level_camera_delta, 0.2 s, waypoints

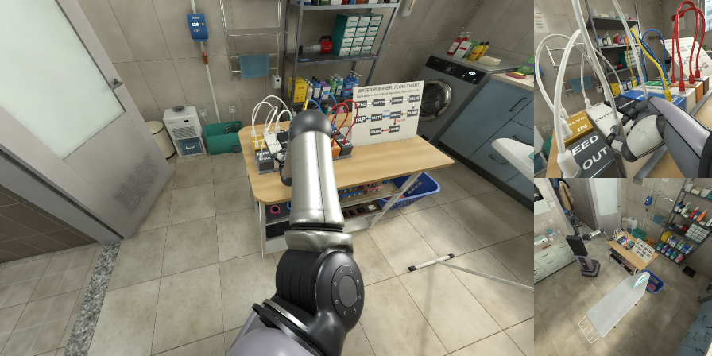R 42 536 637, -60 41 69, 71 -13 70, 2, tips 21 29 91, 15 49 92, 6 38 53, -8 37 47. Base. Head -55 48. Camera 1385, 0 74 67, 100 0 0

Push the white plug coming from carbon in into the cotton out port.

R499511498500500498498t497525480i506476479m500500499r500499500 B500500500 E500500
